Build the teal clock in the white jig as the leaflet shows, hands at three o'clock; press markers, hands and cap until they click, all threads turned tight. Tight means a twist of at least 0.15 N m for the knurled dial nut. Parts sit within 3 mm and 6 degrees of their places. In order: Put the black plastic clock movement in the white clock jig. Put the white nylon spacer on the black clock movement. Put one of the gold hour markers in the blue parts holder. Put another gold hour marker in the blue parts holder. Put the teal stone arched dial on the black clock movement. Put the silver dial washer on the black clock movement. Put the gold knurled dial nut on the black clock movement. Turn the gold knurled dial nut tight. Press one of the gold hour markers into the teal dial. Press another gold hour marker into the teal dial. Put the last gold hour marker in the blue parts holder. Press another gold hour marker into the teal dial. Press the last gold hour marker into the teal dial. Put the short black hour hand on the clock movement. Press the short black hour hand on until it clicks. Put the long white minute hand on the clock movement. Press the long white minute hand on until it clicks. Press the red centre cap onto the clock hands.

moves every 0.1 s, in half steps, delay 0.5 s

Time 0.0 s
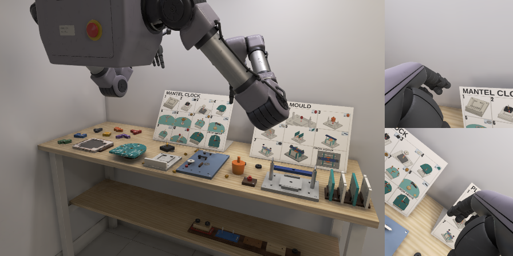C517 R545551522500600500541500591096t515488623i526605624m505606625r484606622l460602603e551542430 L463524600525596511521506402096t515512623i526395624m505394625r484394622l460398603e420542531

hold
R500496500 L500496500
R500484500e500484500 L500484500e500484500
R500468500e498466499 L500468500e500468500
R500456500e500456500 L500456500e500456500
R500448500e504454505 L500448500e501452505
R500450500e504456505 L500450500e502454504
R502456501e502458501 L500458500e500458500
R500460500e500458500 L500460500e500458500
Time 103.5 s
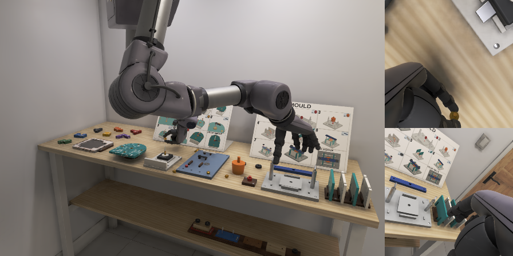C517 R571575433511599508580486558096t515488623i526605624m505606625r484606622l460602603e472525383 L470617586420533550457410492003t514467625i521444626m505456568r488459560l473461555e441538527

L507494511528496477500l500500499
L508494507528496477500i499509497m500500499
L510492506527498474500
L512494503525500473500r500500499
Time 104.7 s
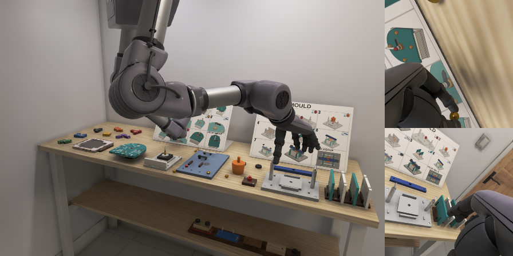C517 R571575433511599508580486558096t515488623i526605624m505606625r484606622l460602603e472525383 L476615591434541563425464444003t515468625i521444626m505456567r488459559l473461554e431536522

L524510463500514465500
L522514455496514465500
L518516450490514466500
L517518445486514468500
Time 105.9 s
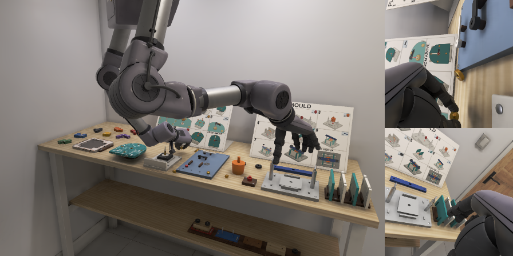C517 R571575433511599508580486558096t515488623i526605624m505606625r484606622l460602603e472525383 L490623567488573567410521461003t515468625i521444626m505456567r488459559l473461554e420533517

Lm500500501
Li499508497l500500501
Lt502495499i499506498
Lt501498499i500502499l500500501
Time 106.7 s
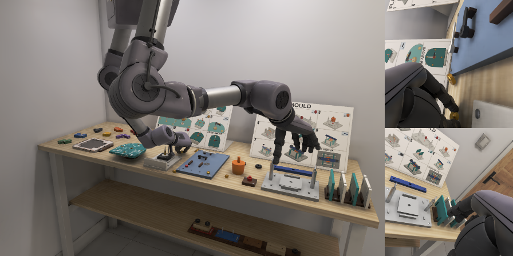C517 R571575433511599508580486558096t515488623i526605624m505606625r484606622l460602603e472525383 L491626565490575566410522462003t514467625i521444627m505456568r488459560l473461555e422533517

Lt500504500i500497500
Lt501508500i501493499m500500502r500501502l500500502
Lt502512500i501490499m500500505r500501504l500501503
Lt503513500i501493499m500500506r500501505l500501504
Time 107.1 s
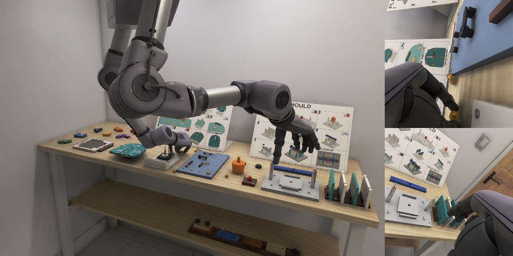C517 R571575433511599508580486558096t515488623i526605624m505606625r484606622l460602603e472525383 L491626566490575566410522462004t514468625i521442627m505456567r488459560l473461554e422533518

Lt503512500m500500505l500501503
Lt503510500r500500502l500500502
L497504498i500501500r500500501l500500502
Lm500500501r500500501l500500501
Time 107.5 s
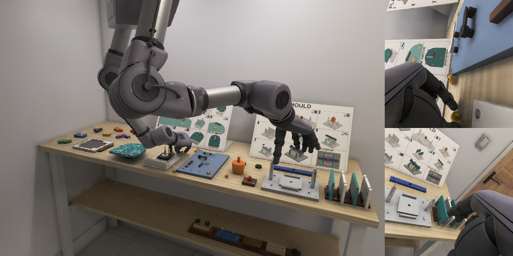C517 R571575433511599508580486558096t515488623i526605624m505606625r484606622l460602603e472525383 L491626566490575566410522462011t513472624i522436626m505456569r489459562l473462555e422533518

Lt504507501
Lt504506501
hold
L497502498t504506502
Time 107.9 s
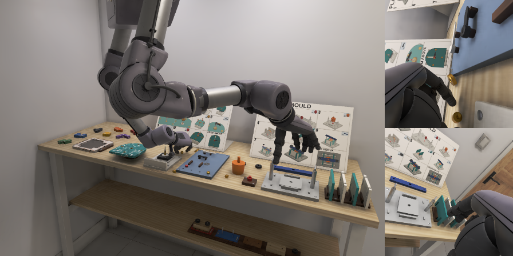C517 R571575433511599508580486558096t515488623i526605624m505606625r484606622l460602603e472525383 L491626566490574566410522462019t514478623i522433626m505456574r489460566l473463559e422533518

L497490498
L497476498498500499500t502504501i500501500
L497468501492502498500t499495500
L498466503485502498500t498492500
L498476508476504497500
L498488508468504495500t499498500i500501500
L497494510466504494500t500495499i500505499m500500499r500500499l500500499
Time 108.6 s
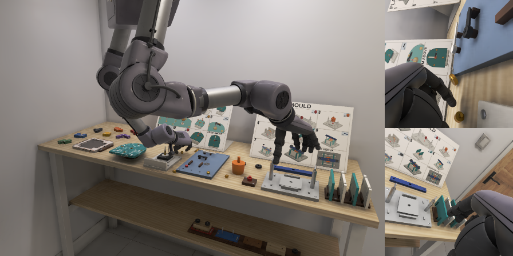C517 R571575433511599508580486558096t515488623i526605624m505606625r484606622l460602603e472525383 L491623566490575565410522462024t517483625i522433626m505456574r489460566l473463559e420532516

L498498508466504494500t500497500i500499500m500501500r500500501l500500501
L498498508467504497500t500498500i500499500m500500501l500500501
L498498511467504497500m500500501r500500501l500500501
L498498508473504495500i500499500
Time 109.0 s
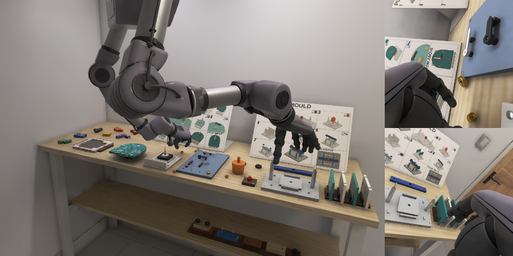C517 R571575433511599508580486558096t515488623i526605624m505606625r484606622l460602603e472525383 L490619566494585552410517460016t515476625i522434626m505456574r489460566l473463559e412529516

L498498508477502496500
L497500505478502498500
L499502506475504499500
L496502507472504497500
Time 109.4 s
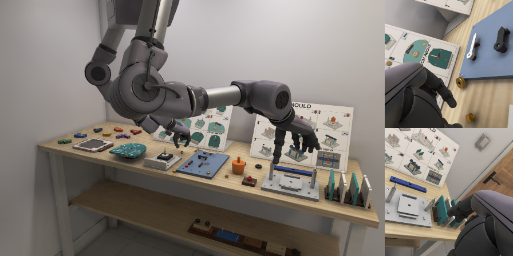C517 R571575433511599508580486558096t515488623i526605624m505606625r484606622l460602603e472525383 L490619567498596528409510460013t515473625i522434626m505457575r489460567l473463560e409528519

L498502508467504497500
L499502506465504496500
L500502507464506494500
L498502508463506496500
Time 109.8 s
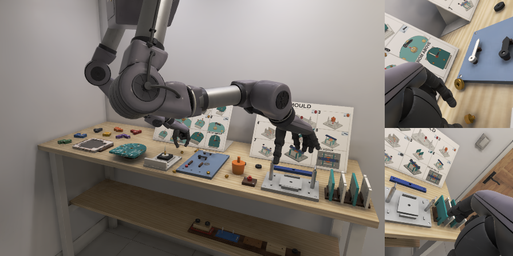C517 R571575433511599508580486558096t515488623i526605624m505606625r484606622l460602603e472525383 L490619568502599511408506461013t515473625i522434626m505457575r489460567l473463560e409528520

L497502510464504497500
L497504510464504497500
L497506510465504496500
L497510510468504495500
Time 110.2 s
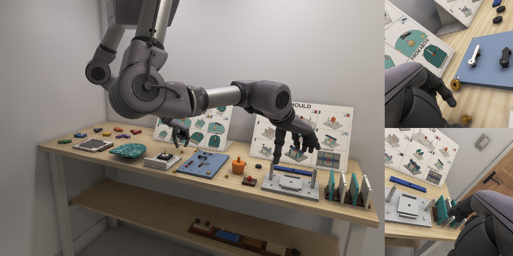C517 R571575433511599508580486558096t515488623i526605624m505606625r484606622l460602603e472525383 L489620569506599486407500464013t515473625i522434626m505457575r489460567l473463560e406528532

L496512507473502498500
L499510506480502498500
L500506504489502498500
hold
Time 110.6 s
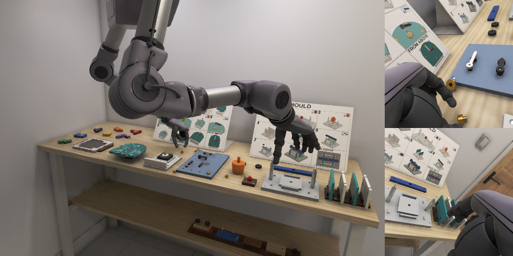C517 R571575433511599508580486558096t515488623i526605624m505606625r484606622l460602603e472525383 L489620570507592461405494468013t515473625i522434626m505457575r489460567l473463560e407526548

hold
hold
L504510493499498502500
L509520489499496502500
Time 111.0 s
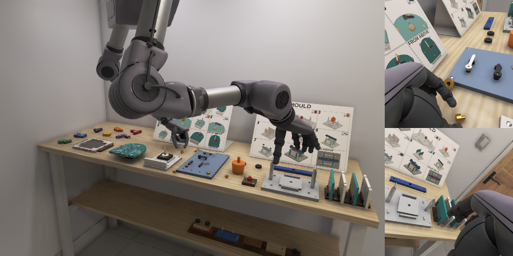C517 R571575433511599508580486558096t515488623i526605624m505606625r484606622l460602603e472525383 L489622570509585448405492471013t515473625i522434626m505457575r489460567l473463560e410526556

L508522491499496502500
L502518497
L503514499500498500500
L501514498
hold
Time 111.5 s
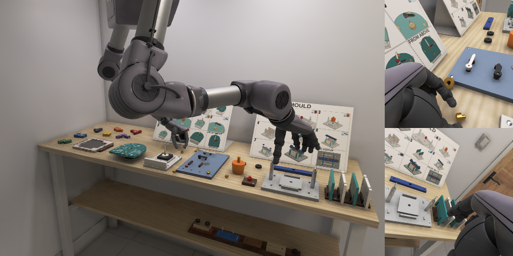C517 R571575433511599508580486558096t515488623i526605624m505606625r484606622l460602603e472525383 L489623569508585448405491470013t515473625i522434626m505457575r489460567l473463560e412527554

L498504499
L498504499t499495500i500503500
Lt499494500i499504500
hold
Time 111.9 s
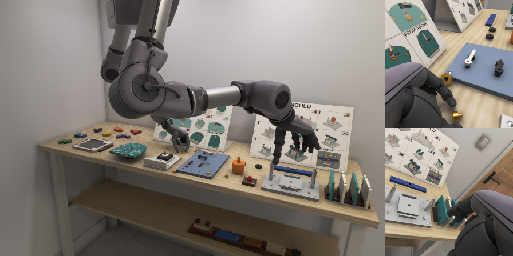C517 R571575433511599508580486558096t515488623i526605624m505606625r484606622l460602603e472525383 L490627568509585447406491468013t515473625i522434626m505457575r489460567l473463560e415529553

Lt499492499i500505500
Lt499492499i500505500
Lt499491499i500505500
Li499506500
Lt498492499i499505500
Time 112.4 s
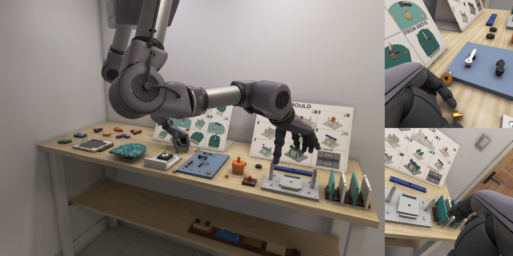C517 R571575433511599508580486558096t515488623i526605624m505606625r484606622l460602603e472525383 L490627569509585447406490468011t516472625i522437626m505457575r489460567l473463560e415529554

Lt498493499i500501500
Lt499492498i500504498m500500499r500500499l500500499
Lt499487496i499508496m500500497r500500497l500500497
hold
